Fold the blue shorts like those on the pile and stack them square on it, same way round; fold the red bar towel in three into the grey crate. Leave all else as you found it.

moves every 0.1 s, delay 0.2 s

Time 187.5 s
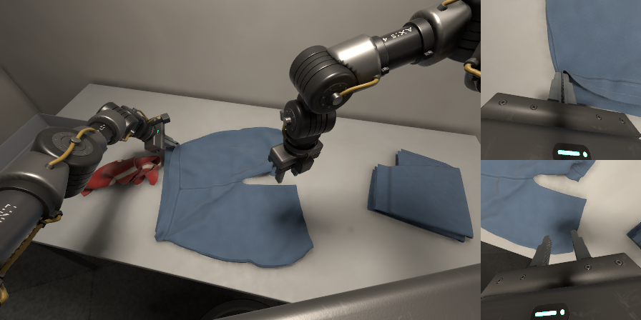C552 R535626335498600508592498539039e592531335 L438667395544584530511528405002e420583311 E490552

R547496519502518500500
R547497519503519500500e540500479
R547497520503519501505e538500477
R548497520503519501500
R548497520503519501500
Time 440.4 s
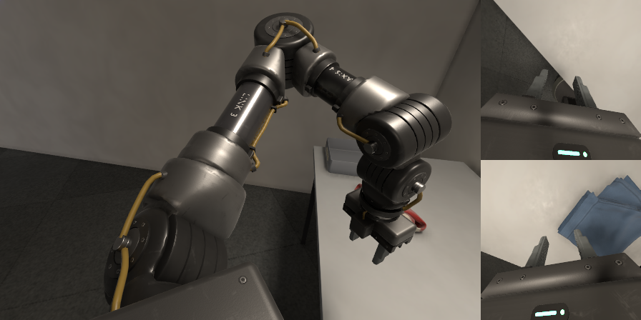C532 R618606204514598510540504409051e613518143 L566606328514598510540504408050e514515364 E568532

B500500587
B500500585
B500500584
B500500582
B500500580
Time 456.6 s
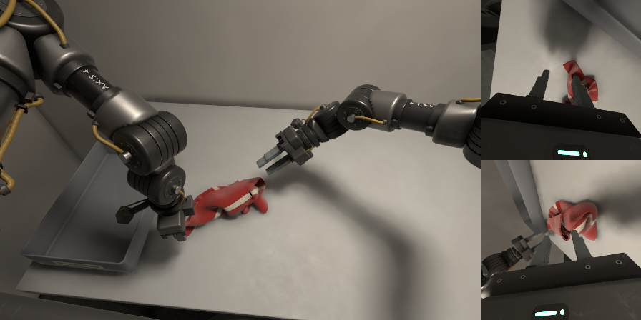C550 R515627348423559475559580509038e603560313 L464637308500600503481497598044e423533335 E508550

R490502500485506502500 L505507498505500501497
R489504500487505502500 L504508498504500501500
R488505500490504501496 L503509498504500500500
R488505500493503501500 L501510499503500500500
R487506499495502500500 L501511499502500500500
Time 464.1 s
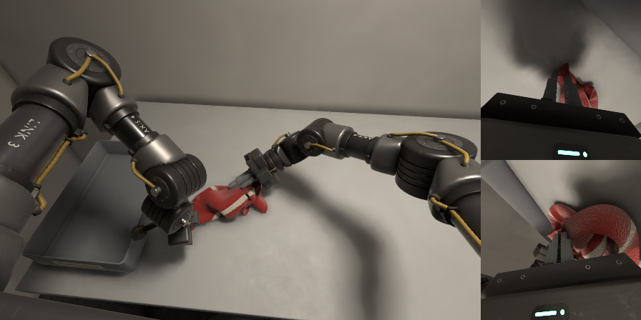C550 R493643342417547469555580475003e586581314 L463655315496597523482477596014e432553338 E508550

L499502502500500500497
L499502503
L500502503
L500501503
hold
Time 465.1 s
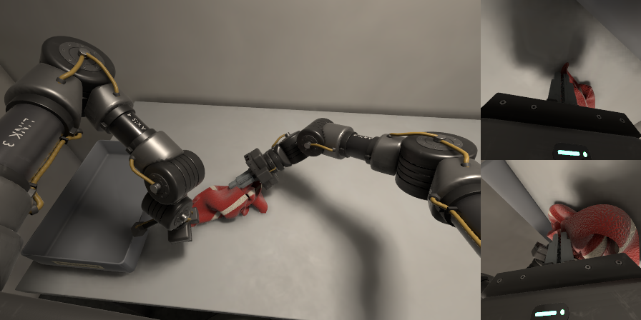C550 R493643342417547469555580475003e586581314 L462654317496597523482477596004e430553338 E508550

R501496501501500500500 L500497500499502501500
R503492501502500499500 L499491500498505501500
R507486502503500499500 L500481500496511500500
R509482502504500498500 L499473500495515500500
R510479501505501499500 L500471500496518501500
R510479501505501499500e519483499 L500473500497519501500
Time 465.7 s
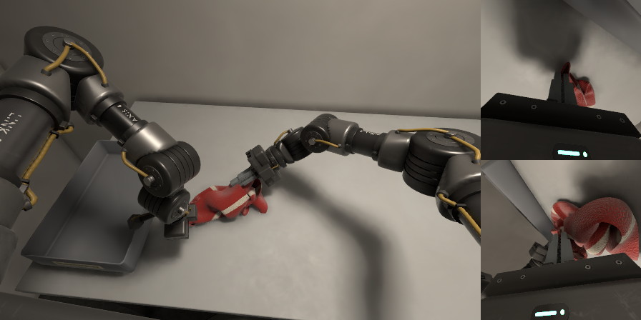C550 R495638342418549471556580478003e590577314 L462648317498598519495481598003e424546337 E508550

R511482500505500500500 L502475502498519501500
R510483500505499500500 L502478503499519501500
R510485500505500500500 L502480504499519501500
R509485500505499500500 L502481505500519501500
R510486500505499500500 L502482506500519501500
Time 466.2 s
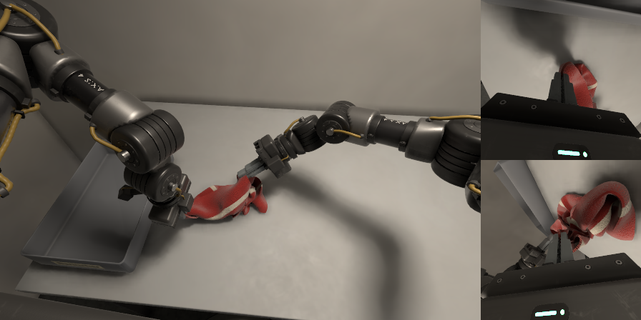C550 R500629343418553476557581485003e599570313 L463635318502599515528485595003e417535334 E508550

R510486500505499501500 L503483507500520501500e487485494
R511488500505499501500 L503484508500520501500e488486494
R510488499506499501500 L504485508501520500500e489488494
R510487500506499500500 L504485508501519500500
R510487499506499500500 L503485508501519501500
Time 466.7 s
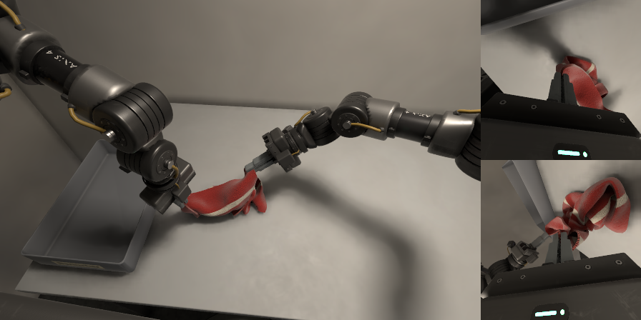C550 R505623343418554479556582493003e604566311 L464627321506599514556485581003e412529332 E508550

R510488499506498500500 L503485508501519501500
R510488499506498501500 L504484508502519500500
R511486500506499500500 L505484508502519500500
R511486499506499500500 L504484508502520500500
R511485499507499500500 L505483508502520500500
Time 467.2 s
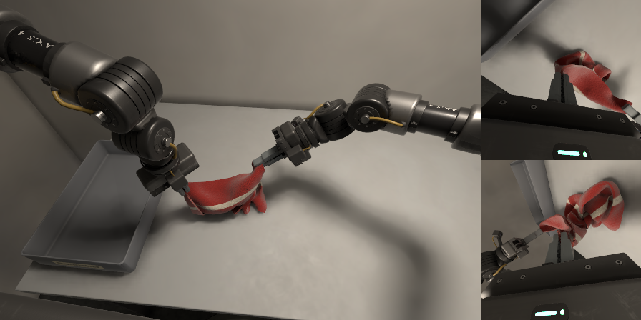C550 R510617343418555483556583503003e610561309 L466620325510599514580484557003e407525329 E508550

R511486499507498501500 L505483508503519500500
R511486500507498500500 L506483509503519500500
R511486499507498500500 L506484509503519500500
R512486499508499500500 L507485509503519500500e497490495
R512486499508499500500 L507484509503519500500
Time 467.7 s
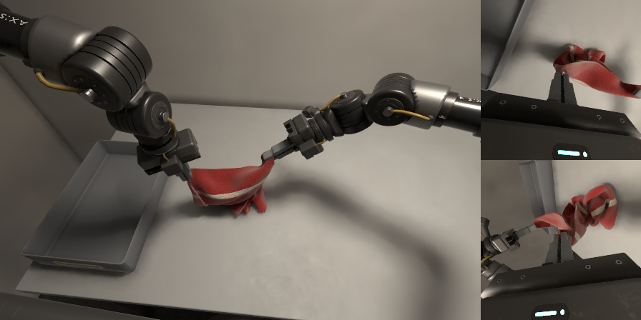C550 R516609342419557488555582515003e618555305 L469610330515598514596482523003e402520326 E508550

R512485499508498500500 L508484509504519500500
R511485499507498500500 L507484509504519500500
R511486499507498500500 L507484509504519500500
R511486499508498500500 L507484509504519499500
R511486499508498500500 L508485509504519499500
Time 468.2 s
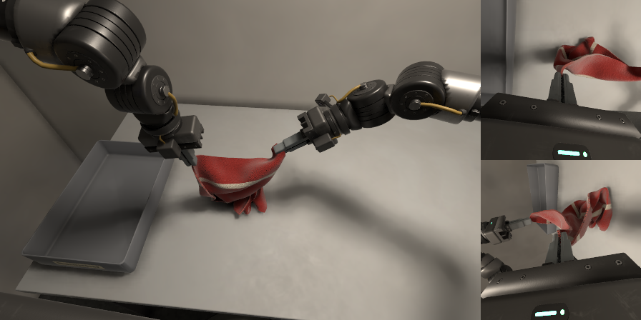C550 R522602342419558494555579527003e624550301 L472602335519597514598482488003e401516323 E508550

R511485500508498500500 L508485509504519499500
R510486500508498499500 L508485509505519499500
R510486500507498499500 L508485509505519499500
R510486500507498499500 L508485509506519499500e500493496
R510486500507498499500e508487491 L508485509506518499500e500492496
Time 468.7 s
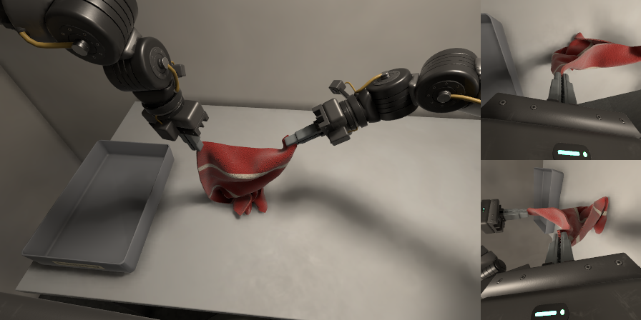C550 R527594342419559500554574540003e629545296 L476595340526596514588483455003e399514322 E508550

R510486500508498499500 L508486508506518499500
R510486501508498499500 L509486508506518499500
R509486501508497499500 L508486508507518499500
R509486501508497499500 L508486509507518498500
R510485501507498499500 L508486509507518498500
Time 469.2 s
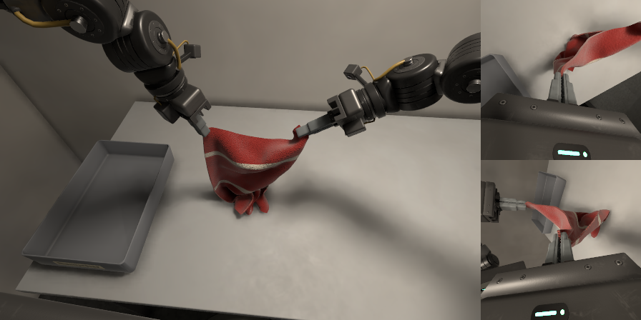C550 R533587342420560505554567551003e633540292 L481587344532594515568488428003e399512320 E508550

R510486501507498499500 L509486508508518498500
R509486501507497498500 L510486508509517499500
R508488500507497498500 L509488508508516499500
R506490500506498499500 L506491506506512499500
R503494500504499500500 L504494504504508499500
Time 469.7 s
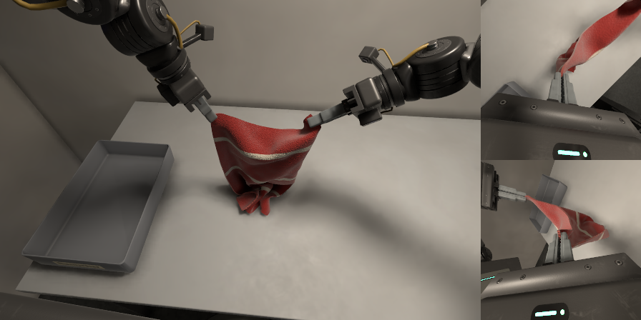C550 R537581343421561509553560561003e635536289 L485581348538591517545497411003e398511320 E508550

R501497500
hold
hold
hold
hold
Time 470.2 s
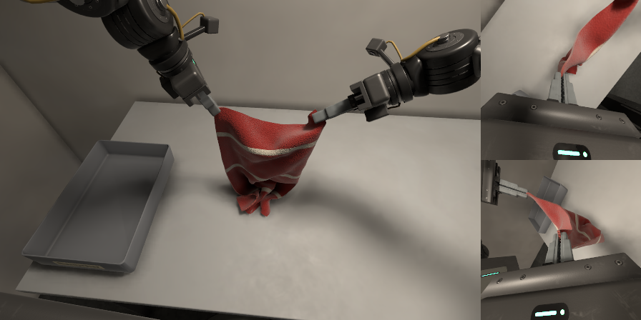C550 R538579343421561510552556564003e636535287 L486579350541590517536501407003e399511320 E508550

hold
hold
hold
hold
hold
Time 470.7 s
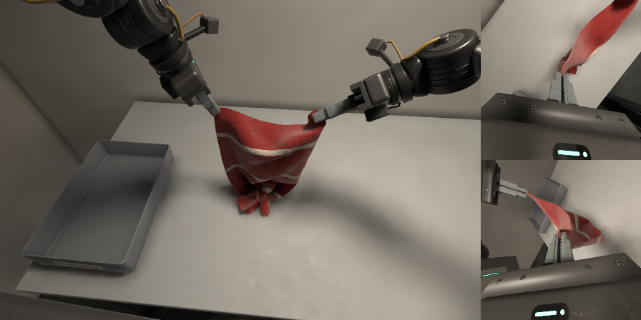C550 R538579343421561510552557564003e636535287 L486579350541590517536501407003e399511320 E508550

hold
hold
R501495502501500499500 L500495502500501500500
R502489506503499499500 L501490506501501500500
R504481511505499499500 L502481511503502499500e502489494
R506475515507499499500 L503474516504502498500
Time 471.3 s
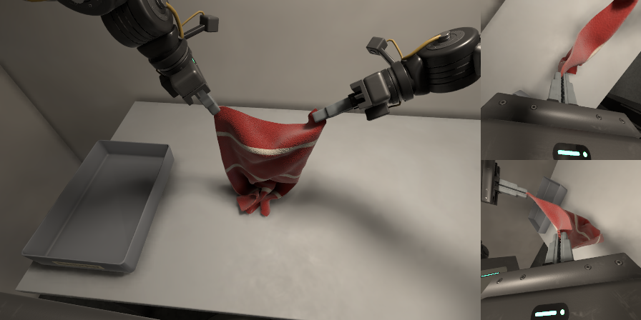C550 R539578344422561511552556564003e636534287 L486578350541590517536501407003e399510319 E508550

R507470518508499499500 L503470519504502498500
R507469520508498499500 L503469521505502499500
R507471522508498499500e492480501 L503470522505503499500
R507472523507499499500e491481502 L504471523505503499500
R507473523507499499500 L504473524505502499500
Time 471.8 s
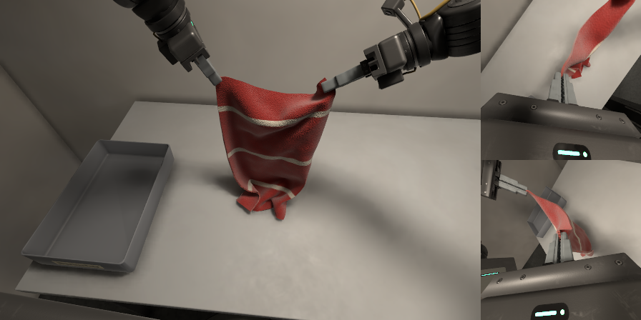C550 R542563353422561517551546573003e633525287 L488563360544587522532508405003e401503317 E508550

R507473524507499499500 L504474525505502499500
R508476525506499499500 L504475526505502498500
R508477526506499499500 L505477526505502498500
R507478527505499499500 L504478527505501499500
R507478527505499499500 L505479528505501499500
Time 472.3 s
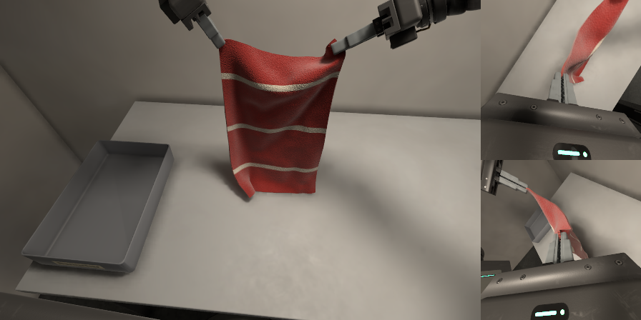C550 R545551364423560521550538578003e628519289 L490551372547584527529514405003e406500316 E508550

R507479528505499498500 L505479529505501499500
R508480529505499498500 L505479530505502499500
R507481530505500498500 L505480530505502499500
R508482531505500498500 L505482531505501499500
R507483532505500498500 L505483532505501499500
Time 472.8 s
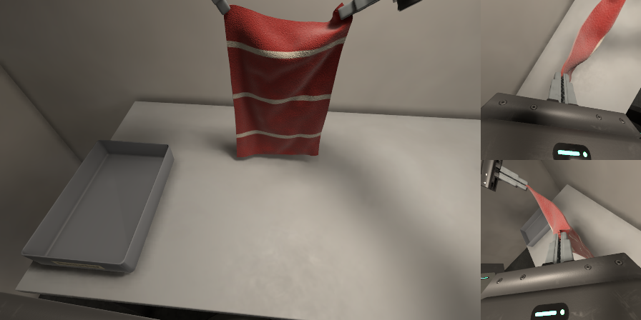C550 R549540379424560525549530582003e617512295 L492540387549581532526521406003e415497317 E508550

R508484533504500499500 L505484533505501499500
R507485533503500499500 L506485533505501499500
R507487532503500498500 L506487531504501499500
R506490526 L504491524503500499500
R504494516502500499500 L502494516503500499500
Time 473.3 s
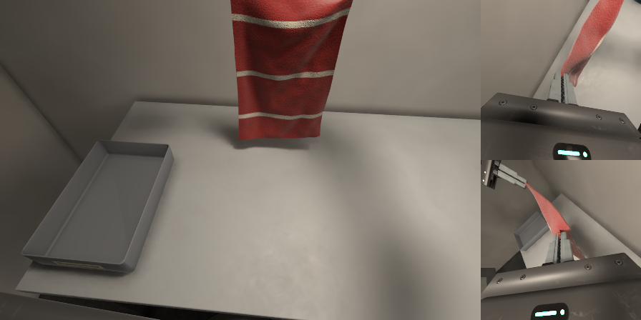C550 R553531397425560528550523584003e592510307 L495531404552577537524528407003e434497320 E508550

R502497507 L501496508
R501498501501500500500
hold
hold
hold
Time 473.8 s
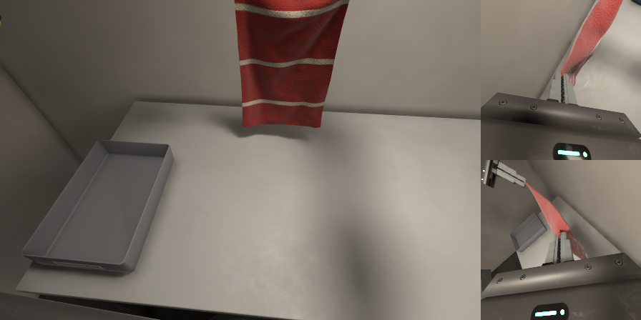C550 R554530401426560529550521584003e583515312 L496530409552576539524530408003e440498321 E508550

hold
hold
hold
hold
hold
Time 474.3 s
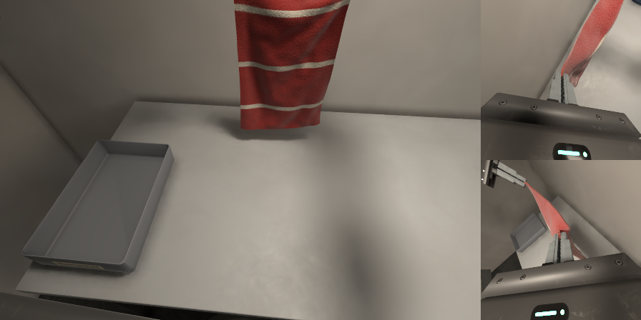C550 R554530401426560529550521584003e583515311 L496530409552576539524530408003e440498321 E508550

hold
hold
hold
hold
hold
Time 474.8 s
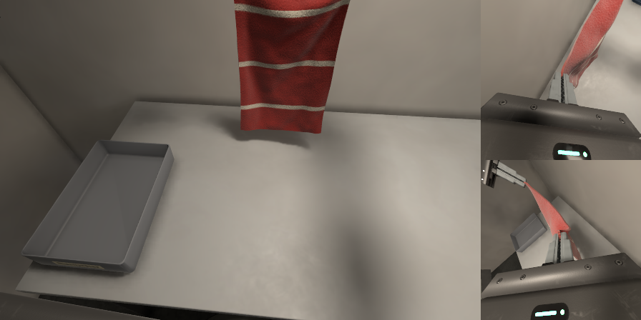C550 R554530401426560529550521584003e583515311 L496530409552576539524530408003e440498321 E508550

hold
hold
hold
hold
hold
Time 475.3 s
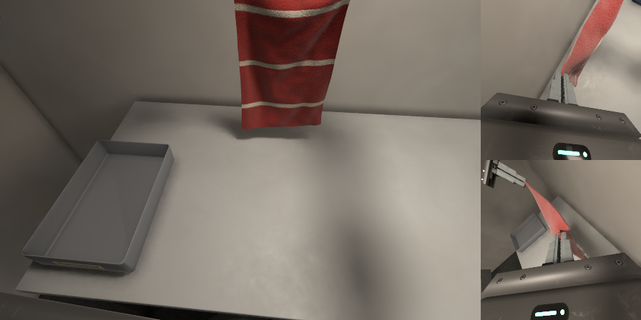C550 R554530401426560529550521584003e583515311 L496530409552576539524530408003e440498321 E508550

hold
hold
hold
hold
hold
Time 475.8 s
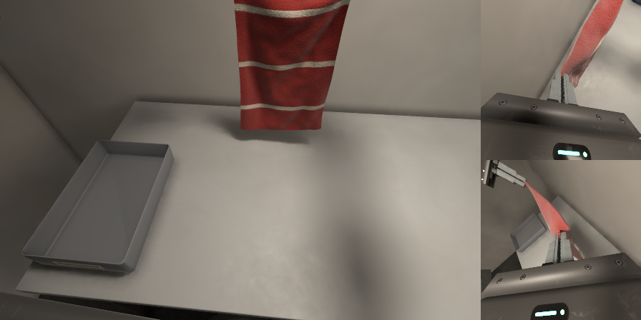C550 R554530401426560529550521584003e583515311 L496530409552576539524530408003e440498321 E508550

hold
hold
hold
hold
hold
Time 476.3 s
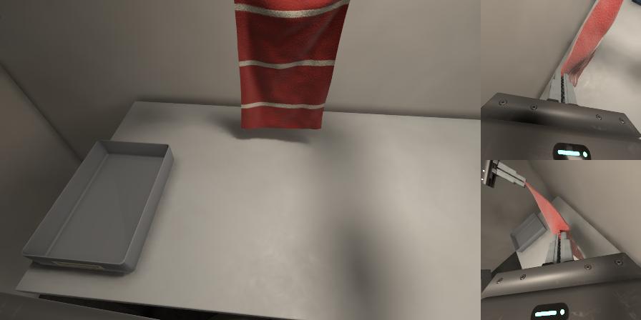C550 R554530401426560529550521584003e583515311 L496530409552576539524530408003e440498321 E508550

hold
hold
hold
hold
hold
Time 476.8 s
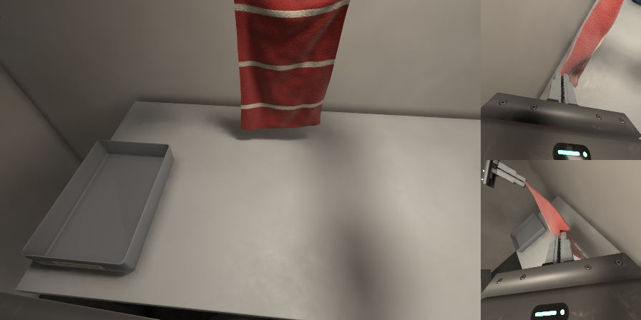C550 R554530401426560529550521584003e583515311 L496530409552576539524530408003e440498321 E508550

hold
hold
hold
hold
hold
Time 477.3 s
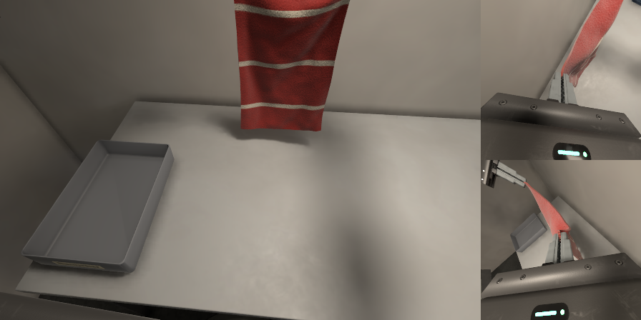C550 R554530401426560529550521584003e583515311 L496530409552576539524530408003e440498321 E508550

hold
hold
hold
hold
hold
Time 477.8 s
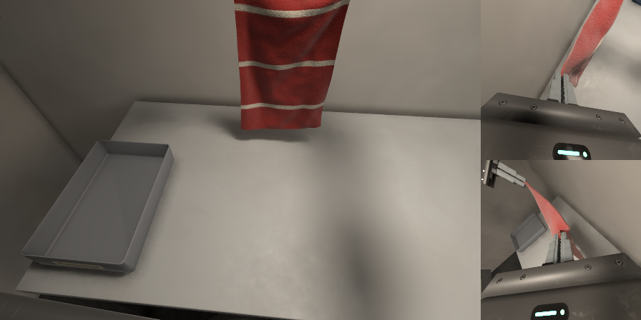C550 R554530401426560529550521584003e583515311 L496530409552576539524530408003e440498321 E508550

hold
hold
hold
hold
hold
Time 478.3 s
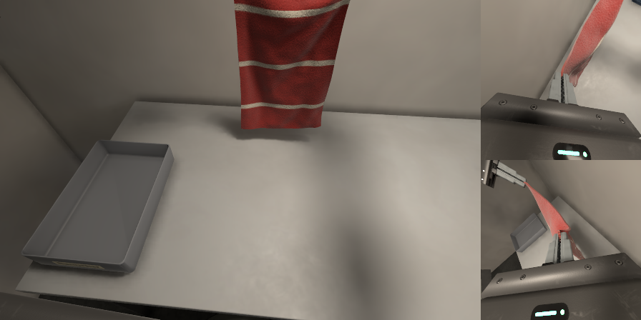C550 R554530401426560529550521584003e583515311 L496530409552576539524530408003e440498321 E508550

hold
hold
hold
hold
hold
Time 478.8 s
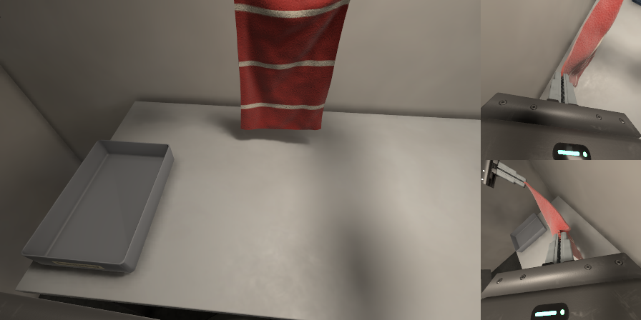C550 R554530401426560529550521584003e583515311 L496530409552576539524530408003e440498321 E508550

hold
hold
hold
hold
hold
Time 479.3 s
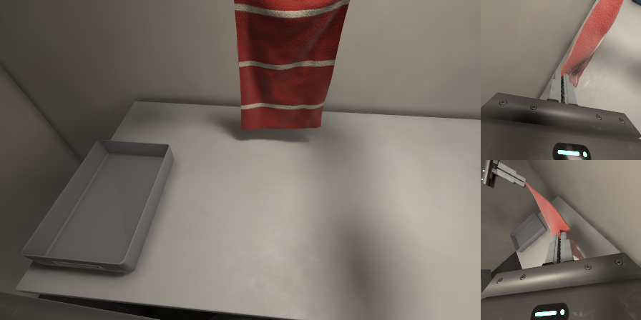C550 R554530401426560529550521584003e583515311 L496530409552576539524530408003e440498321 E508550

hold
hold
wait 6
R500504499 L499502499
R500510498 L499505498
R501519496499500500500 L498511496
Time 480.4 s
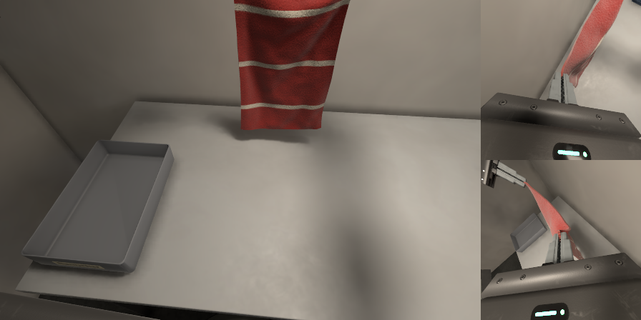C550 R554530401426560529550521584003e583515311 L496530409552576539524530408003e440498321 E508550

R501526493499499500500e521500494 L497515493499500500500
R501530491499499500500 L496520491
R499531488499499500500 L496523489498500500500
R499531486 L497526486498501500500
R499531483499499500500 L497528482497501500500
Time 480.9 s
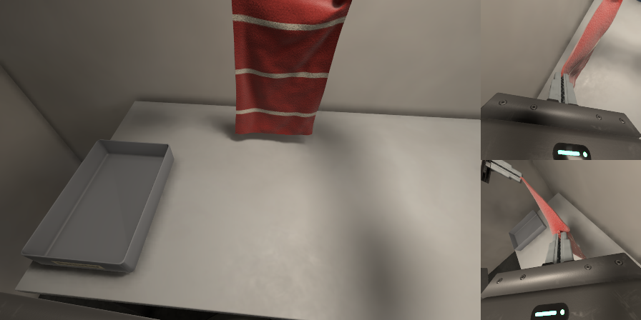C550 R554540399425560528549522584003e592514309 L495536406552576538524530408003e432499322 E508550

R499529481 L497528480497501501500
R498526479499499500500 L496527479
R498525478 L496526477498501500500
R497524477 L496525475
R497522476500499499500 L496524474498501500500
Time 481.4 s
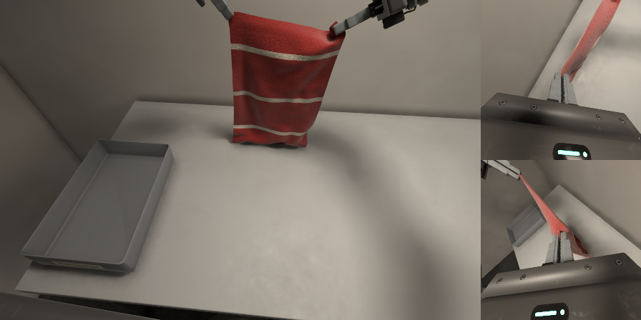C550 R553556389425561526548523585003e613521302 L493551397552578535523526406003e416505323 E508550

R497522475 L496523473
R497521476500498500500 L496522474498500500500e481506497
R497524475499498500500 L496523474498501500500
R497523476 L496524475498501500500
R496524476 L496525475498502501500
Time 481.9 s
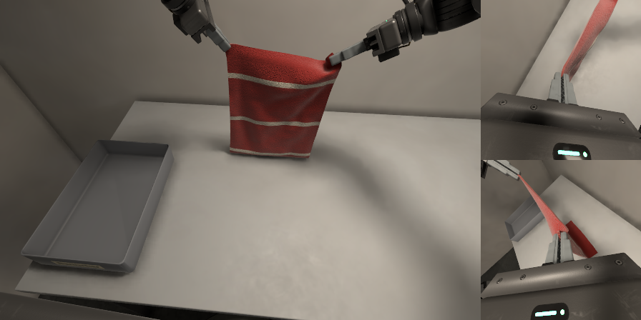C550 R552568377425561524547523585003e625528296 L491563384552579532523523405003e405510322 E508550

R496523476499498500500 L496524476498502501500
R497523475 L497523476498502500500
R497523475499498500500 L496524475498501500500
R497524475499498499500 L496525474498502501500
R497523475 L496523475
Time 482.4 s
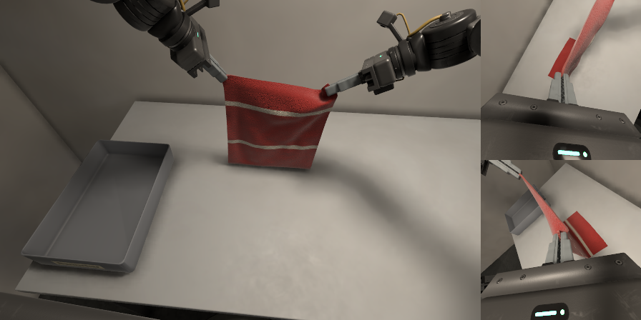C550 R550580365424562522545524586003e633536290 L489576371553580528520520404003e397516322 E508550

R497523475500498500500 L496524475498502501500
R497523475500498500500 L496523475498502500500
R496523475 L497524474
R496523475499498499500 L496524474499501500500e493508499
R497523475 L496523474498502501500
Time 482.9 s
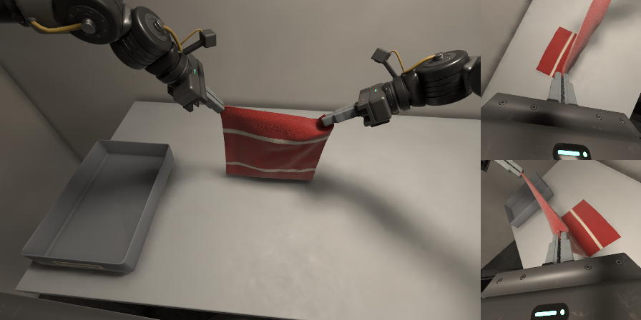C550 R549591353424562520543525587003e638541286 L488587360553581525517518403003e393521322 E508550

R497522475500498500500 L496523474
R497523474500498500500 L497523474498502501500
R497522475499498500500 L496523475
R496522475 L496522474498502500500
R496522474499499500500 L496523473
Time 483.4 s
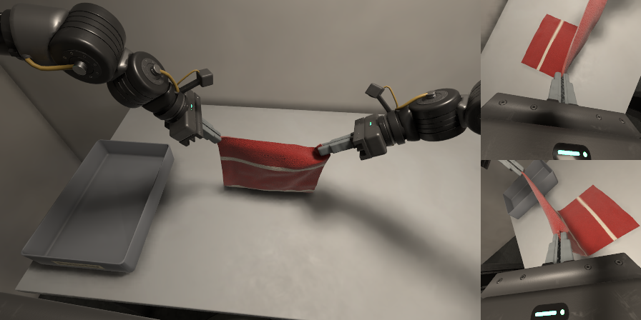C550 R547604339424563517541525588003e643549281 L486600345552583521514516402003e390527322 E508550

R496522473499499500500 L496522473498501500500
R497521473498499500500 L496522473498501500500
R497521474498499500500 L496522473498502501500
R496521474498499500500e504509493 L496521473498502501500e500511503
R496520473498499500500 L496521473498501500500e501512503
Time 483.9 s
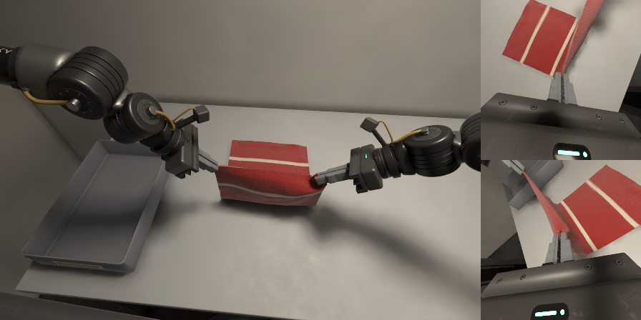C550 R545615326424563515539527588003e645555277 L484612332553583517512513402003e388535323 E508550

R497519473498499500500 L496520473497501500500
R497517475 L496518474
R497513481499499500500 L497514481498501500500
R498509487 L498509487
R499504494499499500500 L499504494
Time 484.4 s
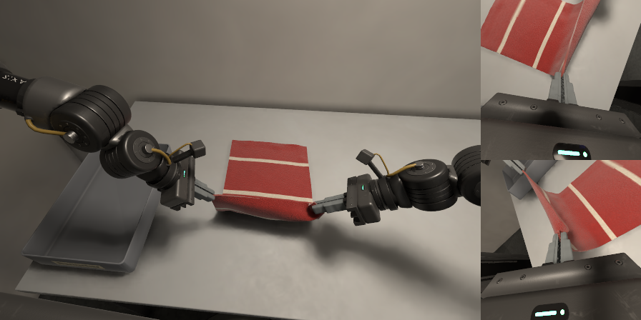C550 R543625313424564512538530587003e647561274 L482622318553584513510510401003e389542325 E508550

R500502498
hold
hold
hold
hold
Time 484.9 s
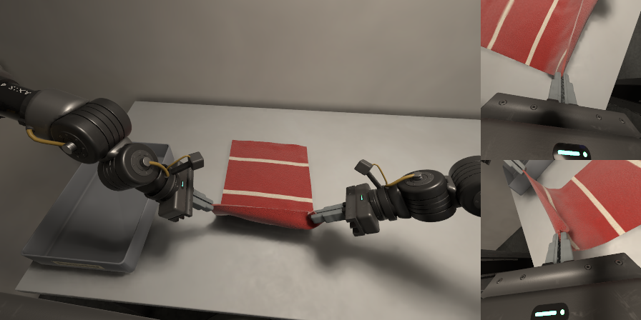C550 R543627311424564511538530588003e647561273 L482623316553584512510509401003e389543325 E508550

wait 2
R500500502499500500500 L500501503499500500500
R501501505498501500500 L501502507498500500500
R502504510495502500500 L502503513495500500500
R503506514493503501500 L503505518493499500500
R503507516491504501500 L503506522492499500500
R503507517490505501500 L503507522492499500500
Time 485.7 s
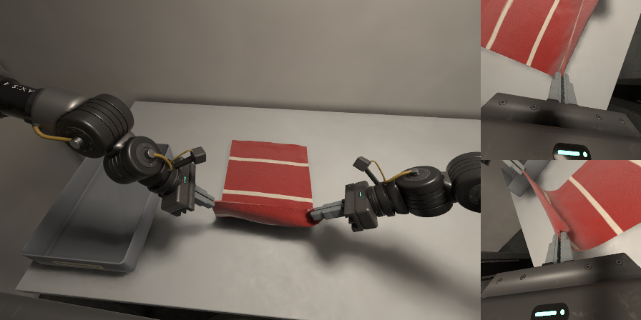C550 R543628314424564509539535585003e646561275 L483624320553584509510504401003e388544325 E508550

R503507517489506500500 L504508522492498500500
R502508517488506500500 L504508521492498501500e507502505
R502508517487507500500 L503508521491497501500e511499506
R503508517486507501500 L503509521491497501500e511501506
R503508517486508501500 L503510520491496502500
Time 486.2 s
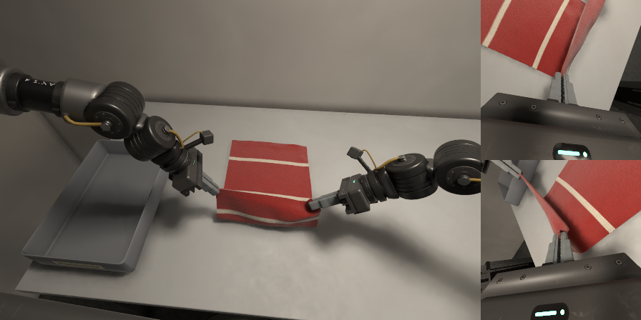C550 R545632323424565503547552571003e642563281 L485629332552585496513488402003e391546326 E508550

R502509516486509500500 L503511520491496503500
R502508516486509500500 L503509520491496503500
R503509516486509500500 L502511518491496503500
R502509516487509500500 L502511518491495503500
R502509515488509499500 L503511518491495503500
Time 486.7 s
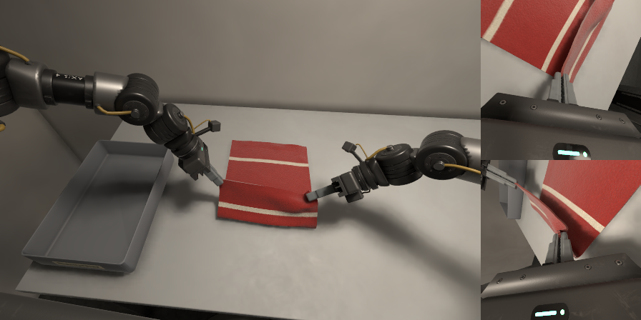C550 R546637332423564499556568548003e637566287 L486634342549586486521472406003e398548330 E508550

R502510514488509498500 L503512518491495503500
R502511514488510498500 L502513517491495503500
R502511514488510499500 L502513516491495503500
R502511514488510499500 L502512516492495504500
R502510515489510498500 L502513516492495504500
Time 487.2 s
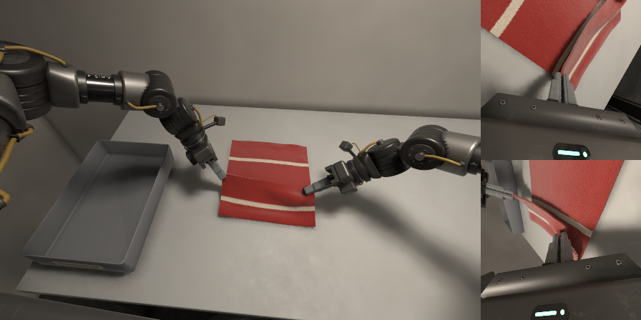C550 R547641338424565497563574526003e633568291 L487640350547585477529460413003e406552333 E508550

R502510515489510498500 L502512515492495504500
R502510513489509499500 L502513514492495504500
R502510512490509499500 L502512513493495505500
R501507509493507499500 L502509510495496504500
R501505506495505499500 L501506507497497502500
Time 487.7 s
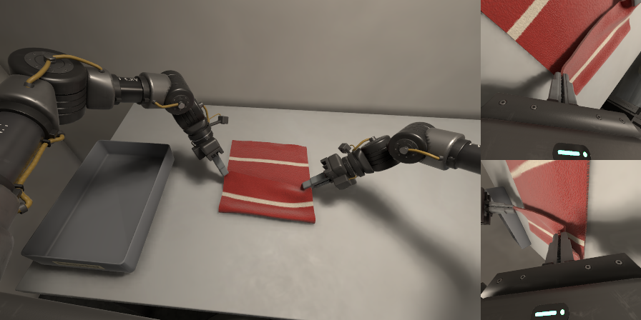C550 R548647346425566497566575498003e626572296 L488647358543584467541450424003e421557337 E508550

R501502503
hold
hold
hold
hold
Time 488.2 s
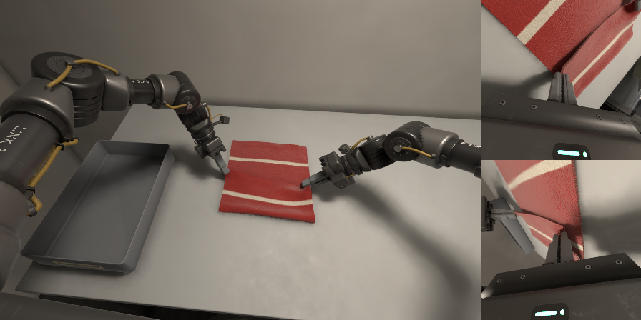C550 R548649348426567497567574492003e625573297 L488648360543584466543448426003e424558337 E508550

R501501501 L500502499500500501500
R501502502499500500500 L500504499
R502503503 L500505498
R502503503 L500505498
R503503503 L499504497
R502503502 L500504498
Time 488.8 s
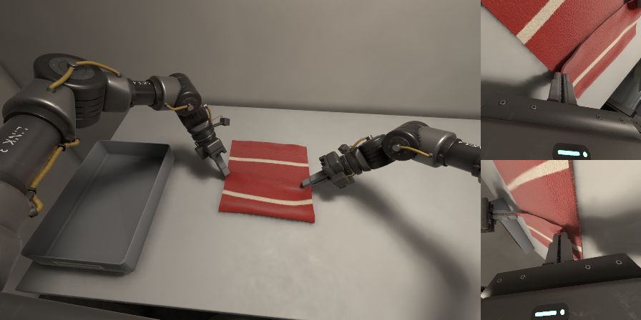C550 R549650349426567496567574491003e624573298 L488650359542584466544449426003e425559337 E508550

hold
L500501499
R500500501
hold
L500500500499500500500
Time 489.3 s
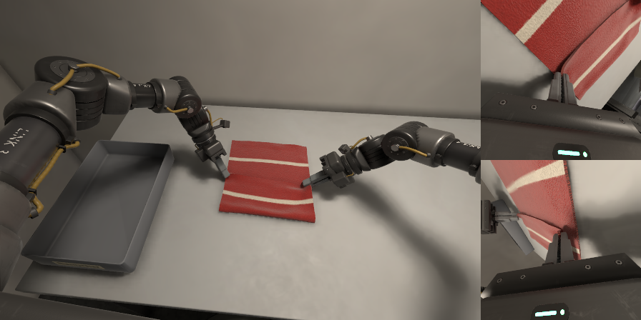C550 R550650350426567496567574491003e623574298 L488651359542584466544449426003e425560337 E508550

hold
hold
hold
R500500499500500500510 L500500500500500500507
R500500499500500500507
hold
